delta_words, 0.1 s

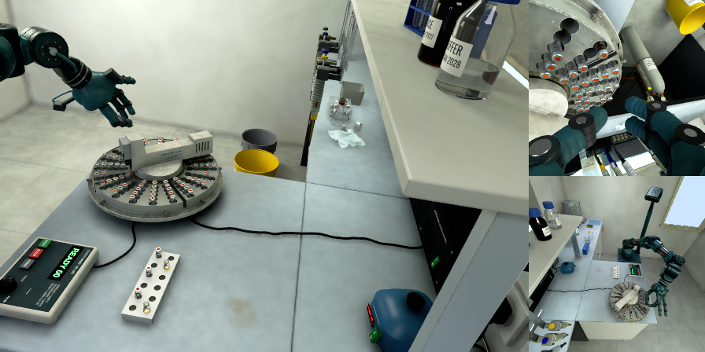R -300 469 921, 49 77 42, -28 -31 91, 16, tips 0 -19 144, 35 102 129, 12 15 146, -12 15 146, -35 102 129. Camera 1525, 6 55 83, 99 -11 0

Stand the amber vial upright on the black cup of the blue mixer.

R left 7 down 28 away 6 tipaway 1 cw 2 tipright 1 open 1t500500500i500500500m500500500r500500500l500500500
